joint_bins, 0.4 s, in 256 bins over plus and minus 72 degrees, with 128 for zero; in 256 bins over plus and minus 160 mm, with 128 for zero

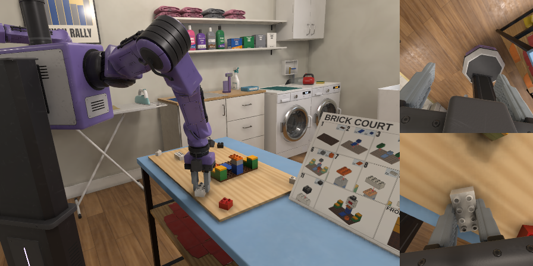R joints 71 134 53 134 46 53 -4, 119 -466 32, 0 0 -100, -5 -100 0, 31. L joints 153 49 36 102 -23 -102 64, 478 292 387, 0 0 -100, 0 -100 0, 94. Torso joints 816. Camera -642 -679 444, 93 25 -27, 24 -97 -6

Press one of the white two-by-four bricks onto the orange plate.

123 135 142 134 137 136 122 0 128 128 128 128 128 128 128 255 128
